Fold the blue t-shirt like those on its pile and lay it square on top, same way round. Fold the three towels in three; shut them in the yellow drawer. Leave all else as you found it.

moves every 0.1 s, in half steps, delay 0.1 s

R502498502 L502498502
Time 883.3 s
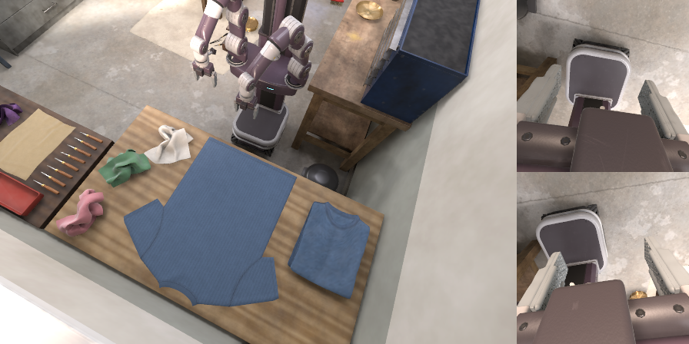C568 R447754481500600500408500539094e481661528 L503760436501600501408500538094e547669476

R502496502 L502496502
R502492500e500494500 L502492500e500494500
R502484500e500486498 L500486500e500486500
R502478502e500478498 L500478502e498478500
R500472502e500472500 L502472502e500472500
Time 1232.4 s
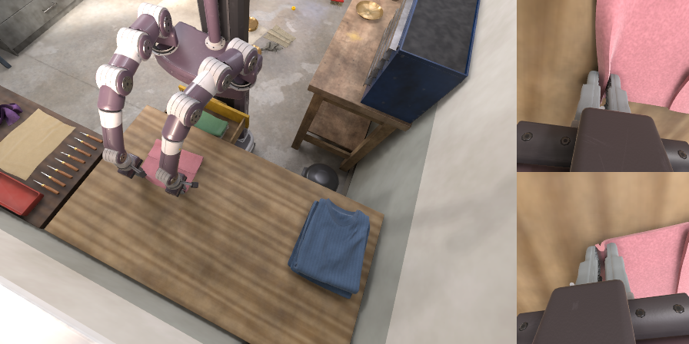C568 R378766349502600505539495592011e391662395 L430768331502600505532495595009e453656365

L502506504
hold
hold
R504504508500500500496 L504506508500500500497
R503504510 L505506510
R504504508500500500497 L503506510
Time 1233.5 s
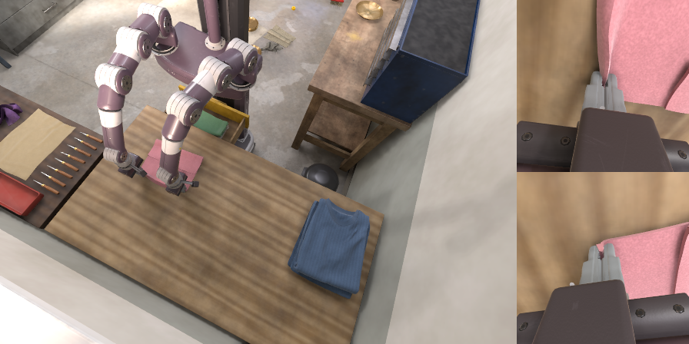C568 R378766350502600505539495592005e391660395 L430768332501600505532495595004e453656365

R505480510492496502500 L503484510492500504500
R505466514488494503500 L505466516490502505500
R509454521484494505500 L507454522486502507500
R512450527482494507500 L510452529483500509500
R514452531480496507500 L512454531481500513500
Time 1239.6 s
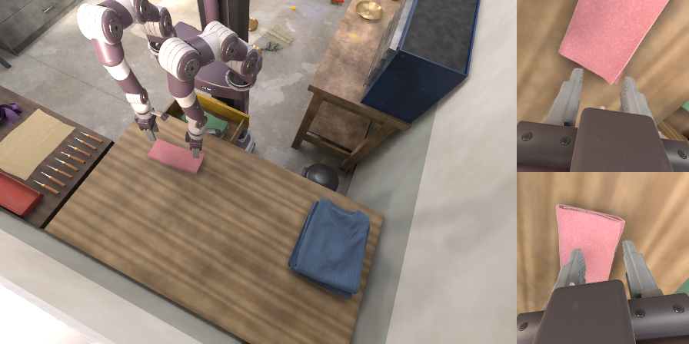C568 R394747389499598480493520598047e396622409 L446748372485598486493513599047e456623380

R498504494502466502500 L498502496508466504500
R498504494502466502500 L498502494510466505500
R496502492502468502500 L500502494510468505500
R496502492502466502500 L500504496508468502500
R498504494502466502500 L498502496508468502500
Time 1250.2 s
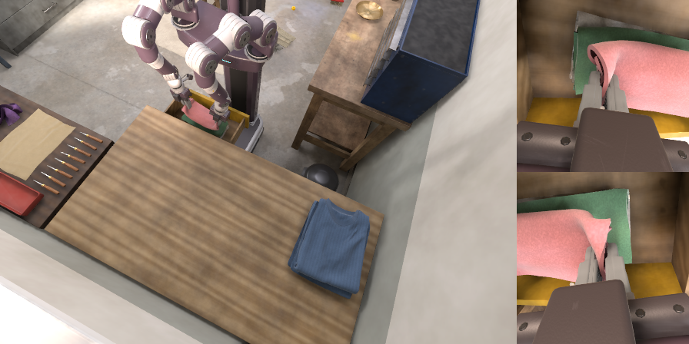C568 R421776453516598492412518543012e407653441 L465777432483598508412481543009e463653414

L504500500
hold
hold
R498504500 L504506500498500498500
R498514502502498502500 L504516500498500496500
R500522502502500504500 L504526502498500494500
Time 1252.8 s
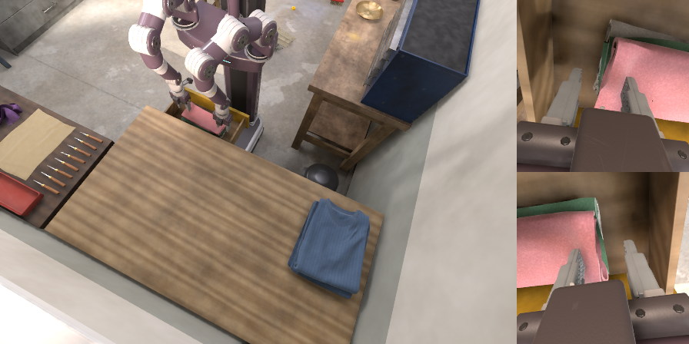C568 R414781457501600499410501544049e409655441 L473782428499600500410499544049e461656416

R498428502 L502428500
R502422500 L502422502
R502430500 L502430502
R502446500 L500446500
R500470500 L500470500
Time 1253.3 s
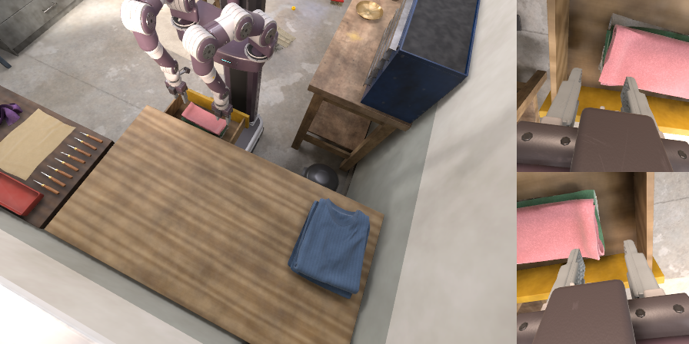C568 R414762457500600499410500544049e411635445 L473763428500600499410500544049e464636419

hold
hold
hold
B499500500
B493500500
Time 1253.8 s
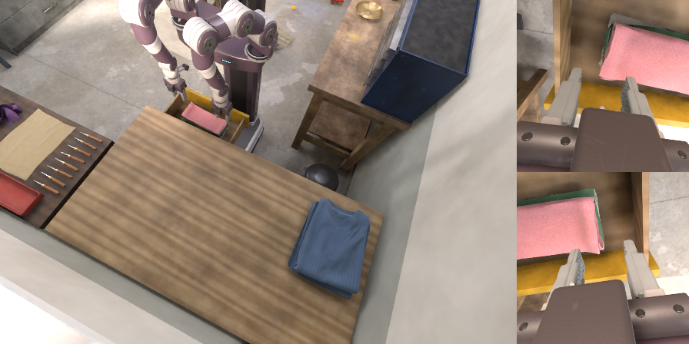C568 R413760457500600500410500544049e411634446 L473761428500600500410500544049e465635420

B481500500
B468500500
B457500500
B448500500
B442500500
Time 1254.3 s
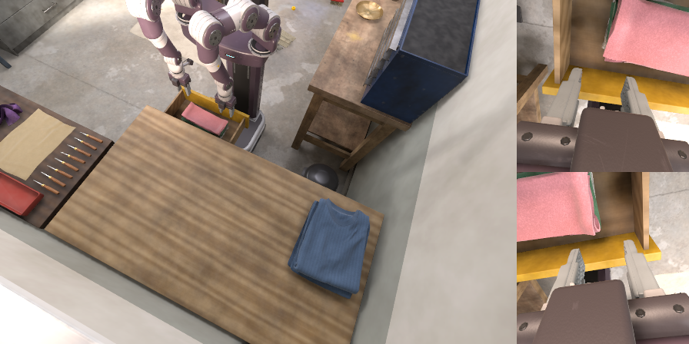C568 R421760472500600500410500544049e419634463 L480761443500600500410500544049e473635437

B439500500
B440500500
B444500500
B450500500
B459500501
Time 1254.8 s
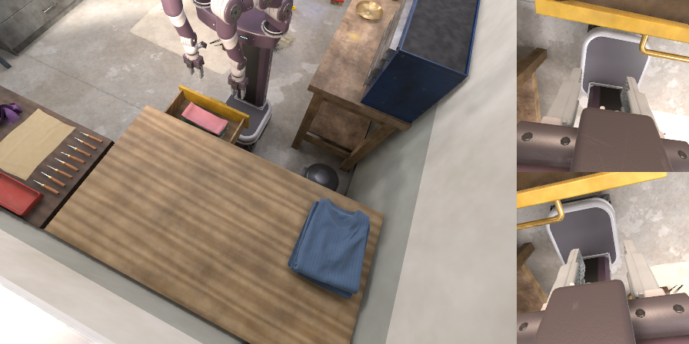C568 R435759501500600500410500544049e433634491 L494761472500600500410500544049e487635465

B471500501
B485500500
hold
hold
hold
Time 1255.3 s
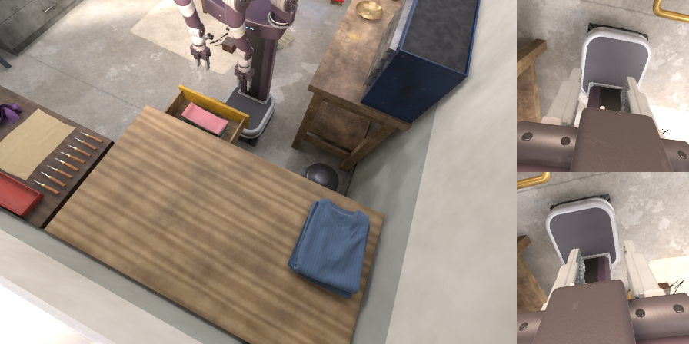C568 R439760510500600500410500544049e436634498 L499761481500600500410500543049e490635472

hold
hold
R506498502496494502492 L506496502
R510500497494484502500 L508494496
R515500491492476504493 L515492491498500502500
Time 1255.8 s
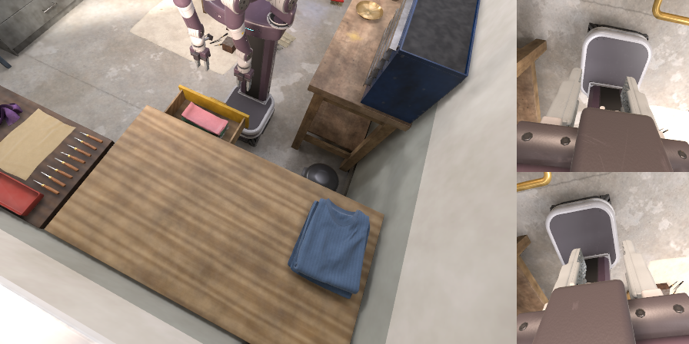C568 R440760510499600498409500540041e437635498 L499761481500600500410500544049e491635472

R519500489490470503500 L519490491
R521500491488468503500 L520488493
R521502491488468505500 L521488491498500502500
R519502489488468505500 L519488491
R519502489488468505500 L519488491498500500500
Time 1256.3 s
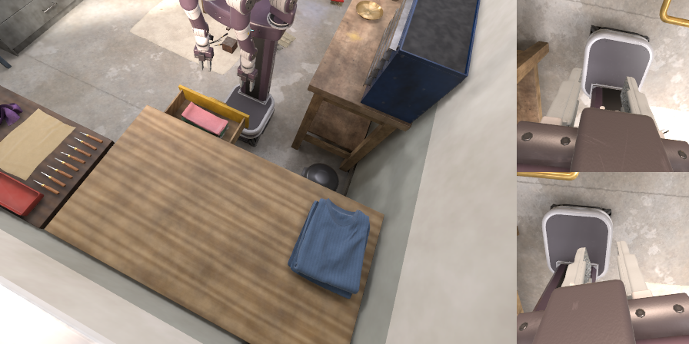C568 R445760507497599488401499513034e444637496 L504758478498600498410499544049e497632468

R519504489486468505500 L519488489498500500500
R519506489488468505500 L519488489498500502500
R519506487488468505500 L519486491496500502500
R519506487488470507500 L519486491
R519506487487470509500 L517486491498500500500
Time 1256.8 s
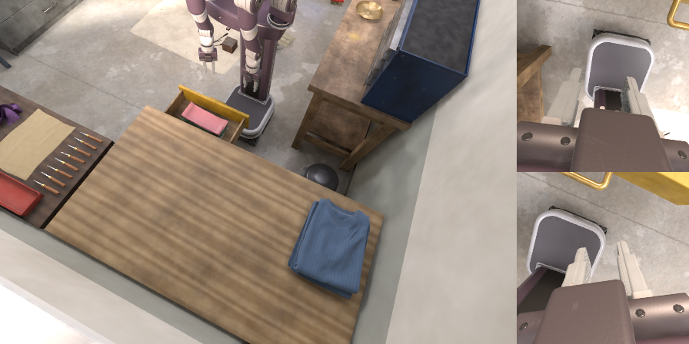C568 R450762503498597475402493482034e451642495 L509755475497600496410499544049e504629465

R519506487487470509500 L517488491498500500500
R517508487489470513500 L519488491
R515512485491472520500 L517486489498500500500
R515514483491474522500 L517486489496500500500
R515518481493474522500 L519486489
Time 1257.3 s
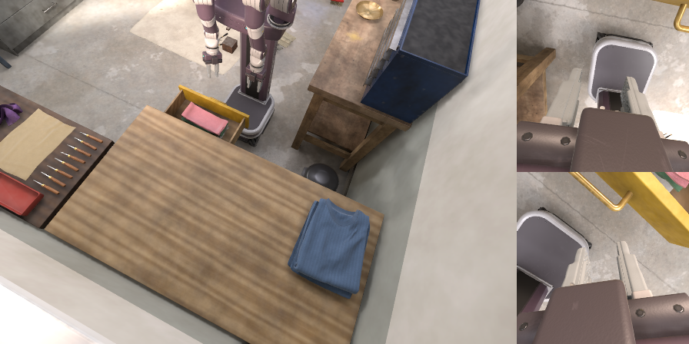C568 R455765498493593464413477457034e463648494 L514751472497600494410499544049e511625464

R515520481493474522500 L517486489498500500500
R515522481493476524500 L515486489498500500500
R513526481493476524500 L515486489498500500500
R513528479493474524500 L517484489496500500500
R513530477495474524500 L517484487
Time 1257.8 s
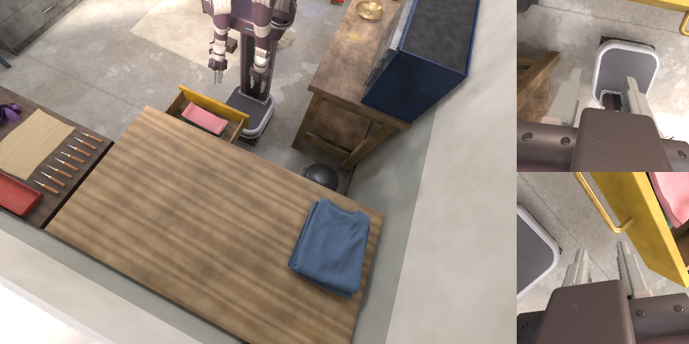C568 R459772492483588455433456440034e477659496 L518748468496600492410500544049e517621463

R511532477495476524500 L515486489
R511534475495478526500 L513486489498500498500
R511534477495478526500 L515484489496500498500
R509526482495482520500 L513488491
R507518488497486514500 L506490492
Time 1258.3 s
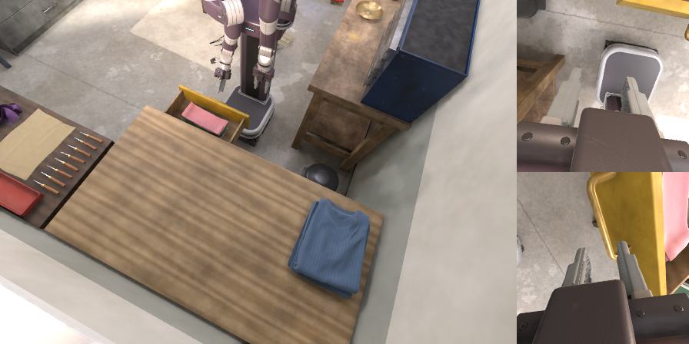C568 R463782485474580446460441430034e487671499 L523744464497599490410502544049e523617464

R504508494 L502494496
hold
R498500502
hold
hold
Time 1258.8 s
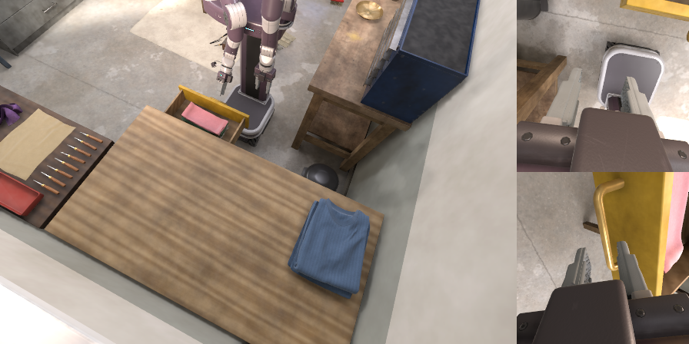C568 R463784483473579445465439429034e488673499 L523743463497599490410502544049e523617464

R500498502
R498502498
R496510494
R493518488
R487526481
R487532477
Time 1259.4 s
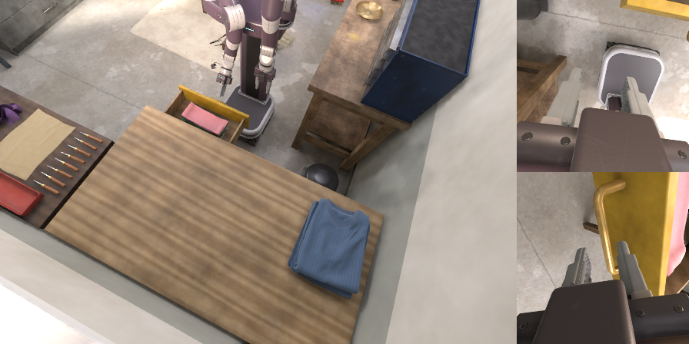C568 R462787481473579445465439429034e484676497 L523743463497599490410502544049e523617464

R487532475
R489526479
R491520485
R494512492
hold
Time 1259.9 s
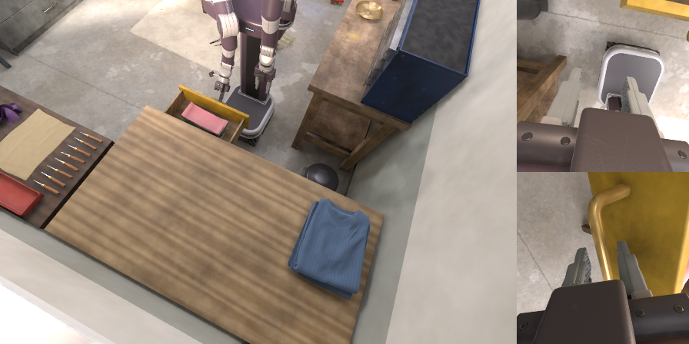C568 R459795475473579445465439429034e479682496 L523743463497599490410502544049e523617464

hold
R500498502
hold
R498498502500500502494
hold
R500498502498500500494
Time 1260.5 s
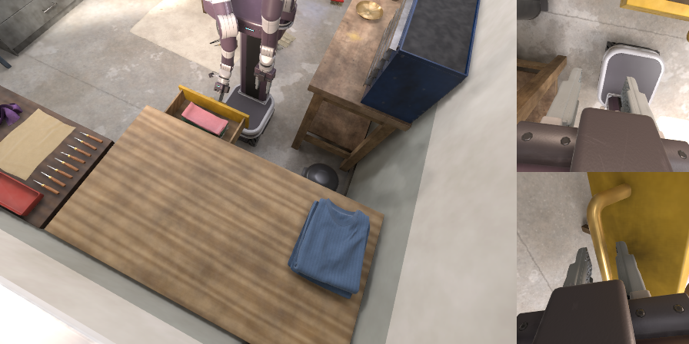C568 R459795474473579445466438429028e479682496 L523743463497599490410502544049e523617464

hold
R500500502500500500494
hold
R500498502500500500494
hold
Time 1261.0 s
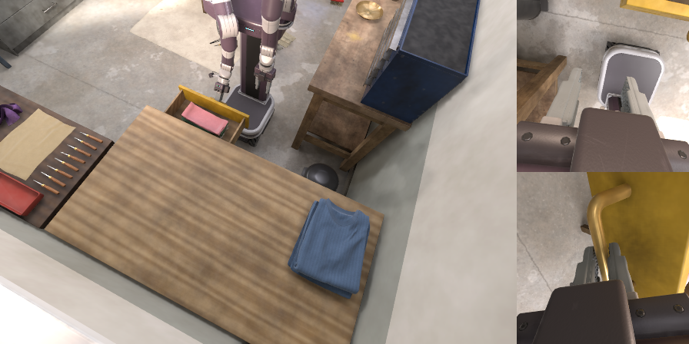C568 R459795474473578444466438429012e479682496 L523743463497599490410502544049e523617464

R500502502500500500496
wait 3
R494502494
R491502483
R484502471
R480500463
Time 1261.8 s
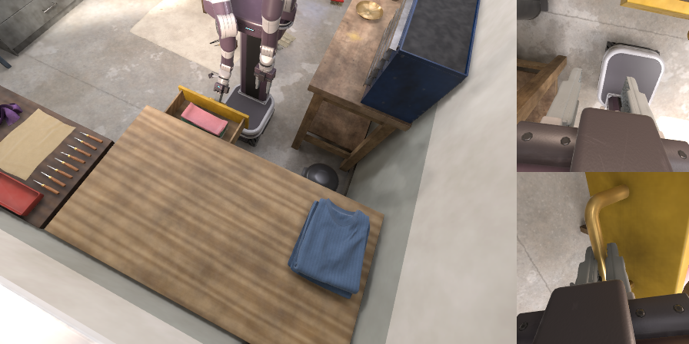C568 R458795472473578444466438429012e476682495 L524743464497599490410502544049e523617464

R478500459498502502500
R478500459
R478502459
R478502459496500500500
R480502459
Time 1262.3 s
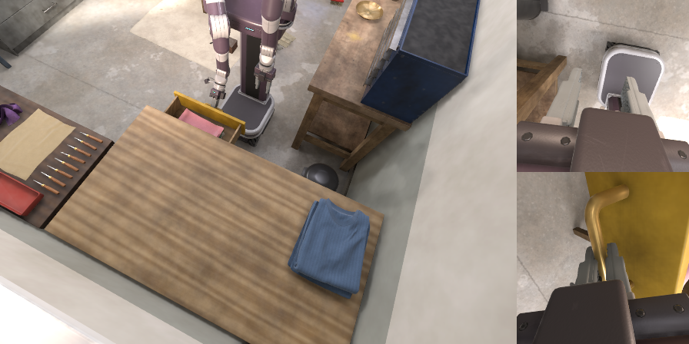C568 R452795460472578444467437430012e468681492 L523743464497599490410502544049e523617464

R480502461498500502500
R480502459
R480502461498502500500
R484502469
R489502477498500500500
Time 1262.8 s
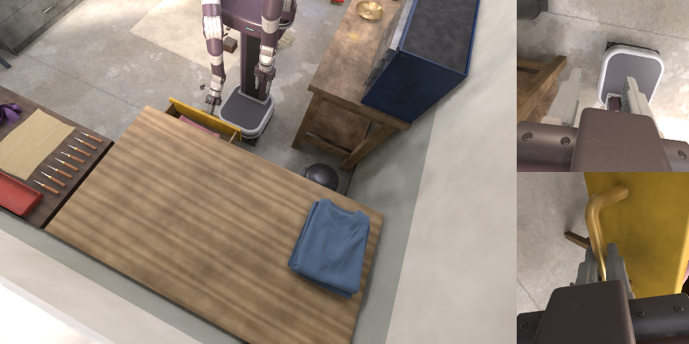C568 R447794449472577442467436431012e463682490 L523743464497599490410502544049e523617464

R493502488
hold
hold
hold
R495502490
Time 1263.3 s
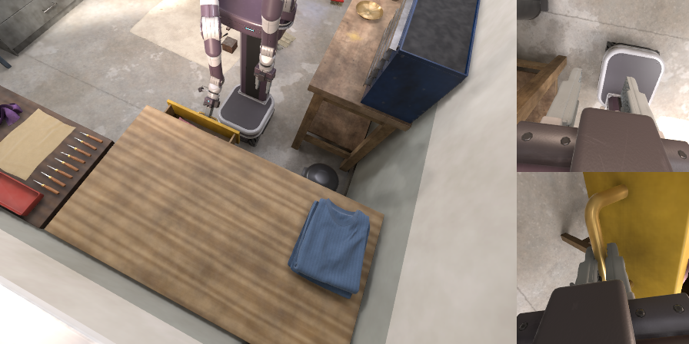C568 R446794447472576442467435431012e462682490 L523743464497599490410502544049e523617464

R489502475498502502500
R482500463
R479500455
R477500453
R480498459496500502500
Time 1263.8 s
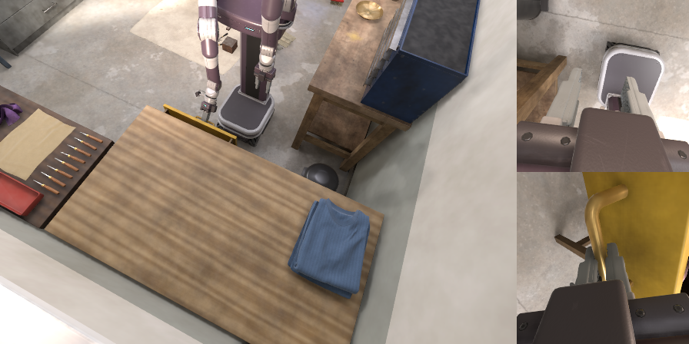C568 R440794436471576441468434432012e457684489 L523743464497599490410502544049e523617464

R482498463
R484498465
R486498469496500500500
R488498473
R489498477
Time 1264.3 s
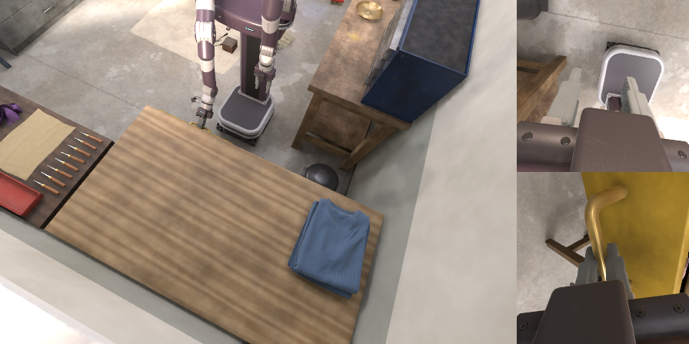C568 R436794427470574439468433433012e454688490 L523743464497599490410502544049e523617464

R491498481
R493498484498500500500
R493498484
R495498488
R496500492498500500500
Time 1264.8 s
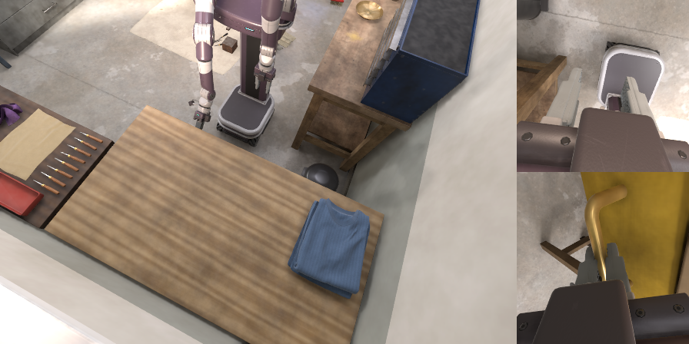C568 R433794422470574439468432434012e453691490 L523743463497599490410502544049e524617464

R498500496
hold
hold
R498498496498502500522
R500498498
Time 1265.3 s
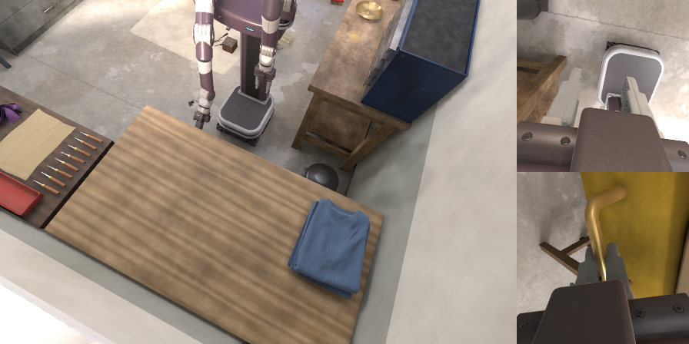C568 R433794421470573439468432434021e453691490 L523743464497599490410502544049e523617464

R502498502
R502496506500500500500
hold
R500496504
hold
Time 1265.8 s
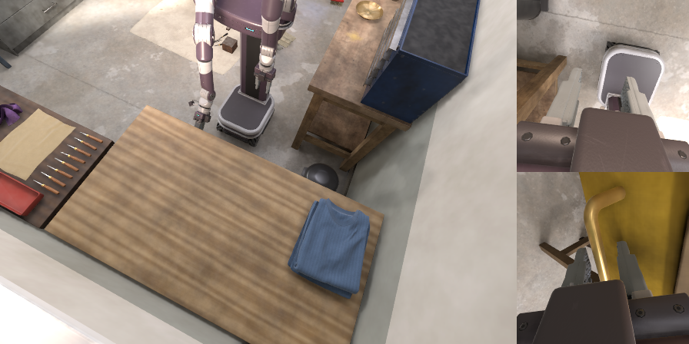C568 R434793422470573439468432434034e453690490 L523743464497599490410502544049e524617464

hold
R503488510
R509476521
R514462529
R518454537
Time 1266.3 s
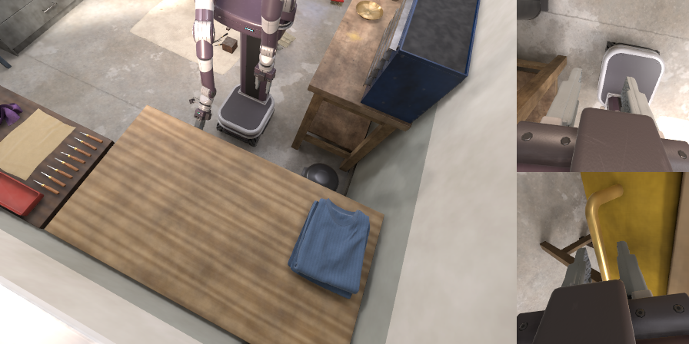C568 R435789425470573438468431435034e454683488 L523743463497599490410502544049e524617464

R518454541502498498500
R518456543502498494500
R513456545504498492500
R511458547507498490500
R509458549509498488500
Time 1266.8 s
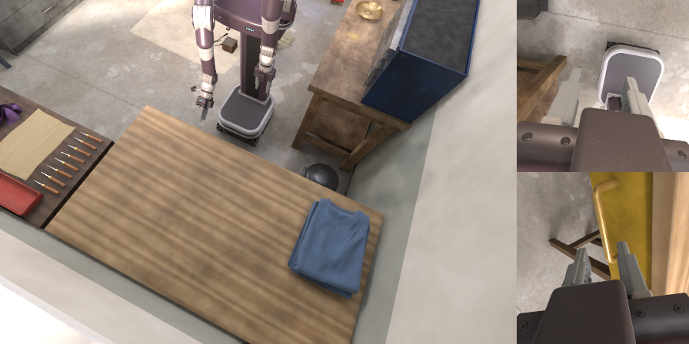C568 R440777437475576440466435432034e455666488 L523743463497599490410502544049e524617464

R505458550509498488500
R503460552507498488500
R501462554507498490500
R499462556509496490500
R497464558509498490500
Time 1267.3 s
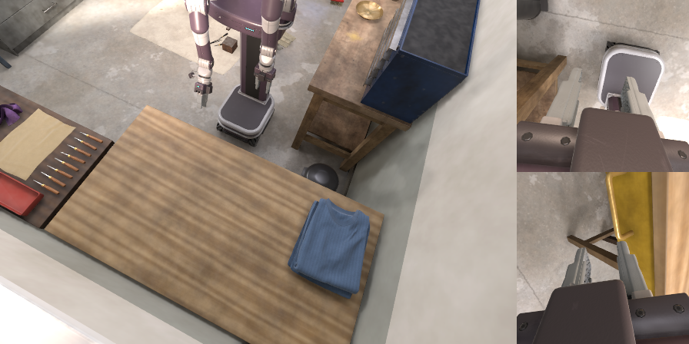C568 R441766452484582445462444427034e451650490 L523743463497599490410502544049e524617464

R493466560509498490500
R491468560509498490500
R491474550506498492500e473468508 Le500500502
R494482538504498494500
R497490520
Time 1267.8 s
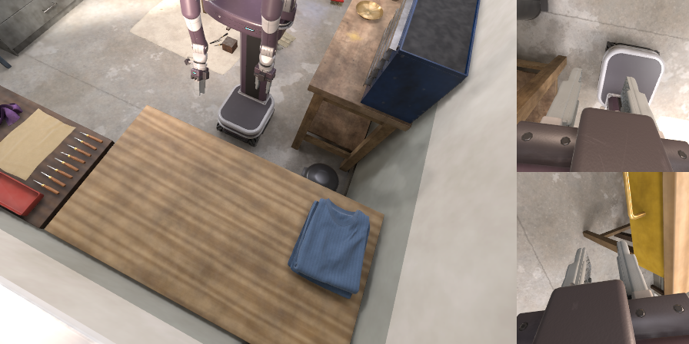C568 R439758465491586450459451423034e444640494 L523743464497599490410502544049e524617464

hold
hold
hold
hold
hold
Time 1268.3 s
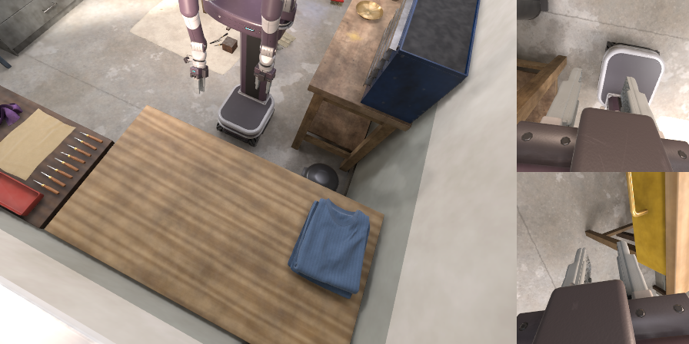C568 R438758466491586450459452423034e444639494 L523743463497599490410502544049e524617464

hold
hold
hold
hold
hold
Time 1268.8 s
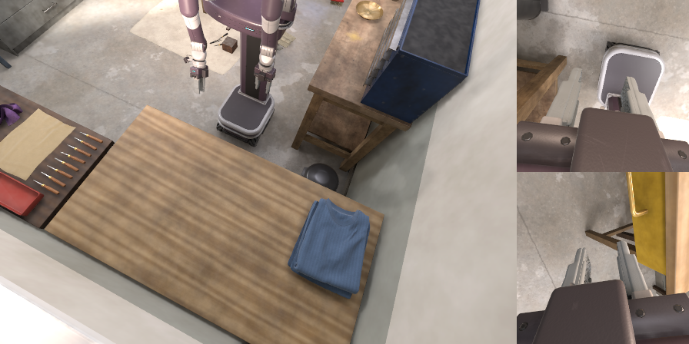C568 R438758466491586450459452423034e444639494 L523743464497599490410502544049e524617464

done
